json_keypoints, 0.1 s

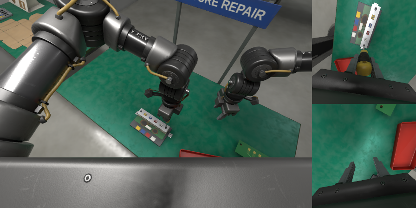R 400 -298 962, 0 0 -100, -100 0 0, 55. L 360 -53 1008, 0 0 -100, 85 -52 0, 33. Base. Head 0 60. Camera 117 0 1528, 50 0 -87, 0 -100 0
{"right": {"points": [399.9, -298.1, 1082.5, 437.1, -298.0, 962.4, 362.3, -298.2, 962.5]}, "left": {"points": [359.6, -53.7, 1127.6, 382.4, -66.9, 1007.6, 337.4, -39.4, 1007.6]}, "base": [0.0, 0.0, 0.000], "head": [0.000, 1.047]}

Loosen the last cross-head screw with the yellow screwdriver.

{"right": {"points": [400.2, -298.0, 1082.7, 437.4, -298.0, 962.6, 362.6, -298.1, 962.8]}, "left": {"points": [360.0, -53.2, 1126.2, 370.1, -53.8, 1006.2, 350.1, -52.5, 1006.2]}, "base": [-0.3, 0.0, 0.000]}
